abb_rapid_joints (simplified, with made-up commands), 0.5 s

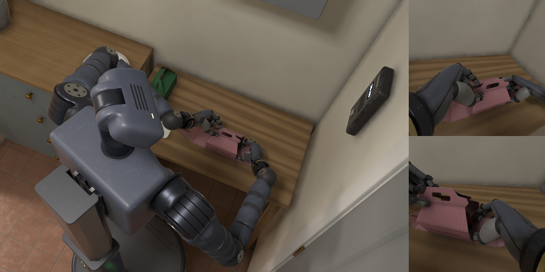R joints 12 23 -19 83 71 -47 -8, 530 -111 18, -9 66 -75, 96 25 11, 33, tips 16 23 124, 24 71 126, 6 70 125, -10 40 66, -21 39 59. L joints 59 33 -102 111 -5 -59 146, 496 -12 96, 24 -66 -71, -95 -33 -1, 10, tips 16 -30 124, 16 -66 124, 7 -44 71, -10 -41 63, -21 -40 57. Torso joints 768. Base. Camera -217 -401 1448, 42 26 -87, 67 -74 10
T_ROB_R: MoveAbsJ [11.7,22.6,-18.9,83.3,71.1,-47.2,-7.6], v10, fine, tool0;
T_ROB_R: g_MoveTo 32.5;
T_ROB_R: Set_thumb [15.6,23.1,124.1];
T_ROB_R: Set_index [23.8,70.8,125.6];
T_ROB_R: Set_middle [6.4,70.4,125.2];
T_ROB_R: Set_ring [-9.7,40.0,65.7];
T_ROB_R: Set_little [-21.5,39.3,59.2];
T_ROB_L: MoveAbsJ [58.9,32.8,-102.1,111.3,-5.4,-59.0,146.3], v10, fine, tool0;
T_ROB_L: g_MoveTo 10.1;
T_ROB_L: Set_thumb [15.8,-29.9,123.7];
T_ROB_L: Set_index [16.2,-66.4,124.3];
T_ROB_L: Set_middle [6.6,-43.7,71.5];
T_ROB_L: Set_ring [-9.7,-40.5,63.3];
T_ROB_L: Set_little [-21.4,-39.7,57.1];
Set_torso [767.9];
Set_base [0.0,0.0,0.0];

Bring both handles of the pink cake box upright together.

T_ROB_R: MoveAbsJ [11.7,22.3,-19.2,82.1,70.9,-47.2,-8.2], v20, fine, tool0;
T_ROB_R: g_MoveTo 40.2;
T_ROB_R: Set_thumb [10.6,17.9,125.0];
T_ROB_R: Set_index [23.8,71.3,124.7];
T_ROB_R: Set_middle [5.5,74.7,126.5];
T_ROB_R: Set_ring [-9.8,40.1,65.4];
T_ROB_R: Set_little [-21.1,39.4,59.0];
T_ROB_L: MoveAbsJ [58.5,32.7,-102.0,110.5,-5.6,-58.5,146.4], v10, fine, tool0;
T_ROB_L: g_MoveTo 0.0;
T_ROB_L: Set_thumb [15.8,-37.8,122.6];
T_ROB_L: Set_index [15.9,-60.1,123.7];
T_ROB_L: Set_middle [6.6,-43.6,65.8];
T_ROB_L: Set_ring [-9.7,-40.5,58.1];
T_ROB_L: Set_little [-20.5,-40.8,53.4];
Set_base [0.1,0.0,0.0];
